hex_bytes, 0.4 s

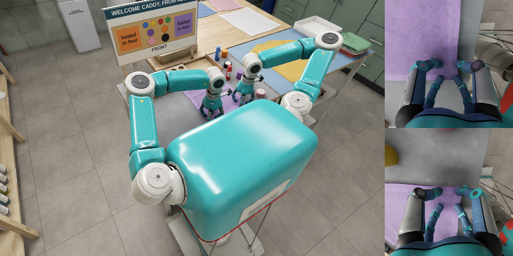R 258 732 767, -1 100 0, -26 0 -97, 36, tips 0 -25 123, 25 0 123, 0 25 123, -25 0 123. L 102 732 666, 2 100 -1, 97 -2 -26, 33, tips 0 24 123, 23 0 122, 0 -23 123, -23 0 122. Base. Camera 747, 2 78 63, 100 -2 0

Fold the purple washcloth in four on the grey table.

802800800800800800CB48008368037C38007FC8007C77FE83B8007FE809801812800800800CA78007BC7FE7B08008008008397FF845800800800800800
